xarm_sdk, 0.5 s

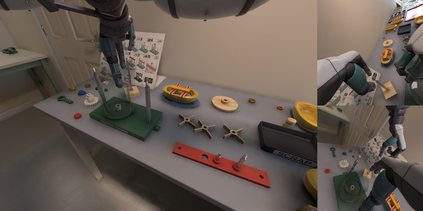R 564 341 203, 3 0 -100, 77 64 2, 119, tips 22 -14 152, 34 130 154, 9 130 155. L 722 441 240, 0 0 -100, -71 70 0, 13, tips 22 -35 153, 23 -81 155, 8 -55 93. Base. Camera 260 39 373, 71 36 -61, 45 -89 0
right.set_servo_cartesian([563.7, 340.8, 203.0, 178.6, 1.3, 130.0])
right.set_gripper_position(850)
right.move_thumb(21.7, -14.2, 151.6)
right.move_index(33.6, 129.7, 153.5)
right.move_middle(8.6, 130.2, 154.5)
left.set_servo_cartesian([722.5, 441.1, 240.4, -179.9, 0.3, -134.4])
left.set_gripper_position(90)
left.move_thumb(21.5, -34.8, 153.1)
left.move_index(22.9, -81.3, 155.1)
left.move_middle(8.3, -54.5, 93.0)
base.move(0.0, 0.0, 0.0)

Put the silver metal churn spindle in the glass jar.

right.move_thumb(21.8, -13.6, 151.4)
right.move_index(33.2, 130.0, 153.4)
right.move_middle(8.1, 130.3, 154.2)
left.set_servo_cartesian([722.0, 434.1, 190.8, -179.9, 0.3, -133.9])
left.set_gripper_position(92)
left.move_thumb(21.7, -34.6, 153.1)
left.move_index(22.9, -80.9, 154.6)
left.move_middle(8.6, -54.5, 93.5)
base.move(-0.1, 0.1, 0.0)
